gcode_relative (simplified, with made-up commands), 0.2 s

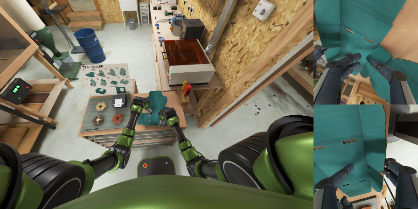R 448 -63 906, -12 27 -95, -99 6 14, 56, tips 0 -38 146, 12 36 146, -12 36 147. L 543 3 941, -10 -42 -90, 94 26 -23, 20, tips 0 19 145, 12 -19 147, -12 -19 146. Base. Camera 97 -6 1761, 53 -5 -85, -9 -100 0

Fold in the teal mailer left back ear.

T1 G91 G1 X0.6 Y-0.2 Z-0.2 A0.0 B0.0 C0.0 S73.8
T1 M100 (thumb) 0.0 1.1 0.2
T2 G91 G1 X-18.7 Y15.7 Z13.7 A-0.2 B-2.6 C1.0 S21.2
